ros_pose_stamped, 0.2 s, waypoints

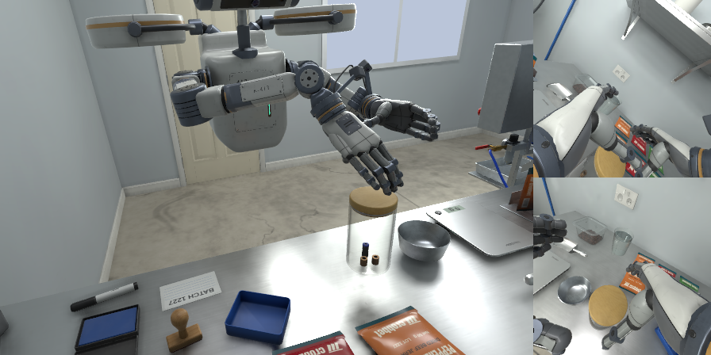R 540 125 239, -6 32 -95, 98 17 -1, 96, tips 15 -25 115, 21 119 115, 4 121 115, -13 123 111, -28 117 93. L 499 206 316, 74 -65 -17, -67 -74 -9, 96, tips 15 24 115, 21 -118 116, 4 -120 115, -13 -123 111, -28 -116 93. Camera 1068 -239 526, -88 24 -42, 29 96 -6
right_pose: {position: {x: 0.5400, y: 0.1251, z: 0.2393}, orientation: {x: -0.635, y: -0.755, z: -0.101, w: 0.128}}
right_gripper: {position: 0.0960}
right_thumb: {thumb_x: 0.0150, thumb_y: -0.0255, thumb_z: 0.1152}
right_index: {index_x: 0.0209, index_y: 0.1193, index_z: 0.1151}
right_middle: {middle_x: 0.0039, middle_y: 0.1211, middle_z: 0.1150}
right_ring: {ring_x: -0.0126, ring_y: 0.1232, ring_z: 0.1112}
right_little: {little_x: -0.0280, little_y: 0.1165, little_z: 0.0927}
left_pose: {position: {x: 0.4992, y: 0.2064, z: 0.3155}, orientation: {x: 0.703, y: -0.299, z: 0.614, w: 0.200}}
left_gripper: {position: 0.0960}
left_thumb: {thumb_x: 0.0153, thumb_y: 0.0242, thumb_z: 0.1155}
left_index: {index_x: 0.0209, index_y: -0.1175, index_z: 0.1156}
left_middle: {middle_x: 0.0039, middle_y: -0.1204, middle_z: 0.1155}
left_ring: {ring_x: -0.0126, ring_y: -0.1228, ring_z: 0.1113}
left_little: {little_x: -0.0278, little_y: -0.1158, little_z: 0.0934}

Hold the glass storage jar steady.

right_pose: {position: {x: 0.5390, y: 0.1280, z: 0.2313}, orientation: {x: -0.635, y: -0.755, z: -0.102, w: 0.128}}
right_thumb: {thumb_x: 0.0150, thumb_y: -0.0292, thumb_z: 0.1137}
right_index: {index_x: 0.0209, index_y: 0.1217, index_z: 0.1140}
right_middle: {middle_x: 0.0039, middle_y: 0.1230, middle_z: 0.1150}
right_ring: {ring_x: -0.0127, ring_y: 0.1232, ring_z: 0.1112}
right_little: {little_x: -0.0285, little_y: 0.1190, little_z: 0.0898}
left_pose: {position: {x: 0.4913, y: 0.2032, z: 0.2661}, orientation: {x: 0.687, y: -0.307, z: 0.620, w: 0.220}}
left_thumb: {thumb_x: 0.0153, thumb_y: 0.0102, thumb_z: 0.1215}
left_index: {index_x: 0.0209, index_y: -0.1105, index_z: 0.1186}
left_middle: {middle_x: 0.0039, middle_y: -0.1154, middle_z: 0.1175}
left_ring: {ring_x: -0.0127, ring_y: -0.1226, ring_z: 0.1114}
left_little: {little_x: -0.0283, little_y: -0.1183, little_z: 0.0905}
